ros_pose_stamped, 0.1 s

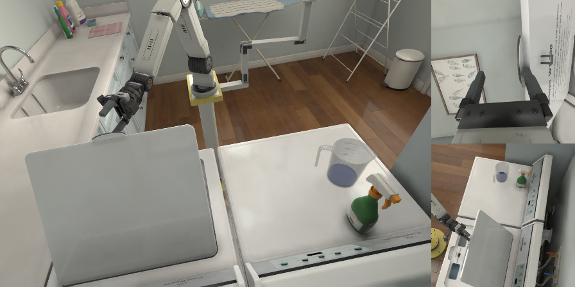R 613 -293 364, 90 -44 -8, -9 0 -100, 68. Camera 1185 -43 773, -71 4 -70, 15 98 -10
pose: {position: {x: 0.6130, y: -0.2934, z: 0.3635}, orientation: {x: -0.401, y: 0.616, z: -0.582, w: 0.348}}
gripper: {position: 0.0680}

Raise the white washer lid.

pose: {position: {x: 0.6661, y: -0.2908, z: 0.3985}, orientation: {x: -0.377, y: 0.595, z: -0.598, w: 0.384}}
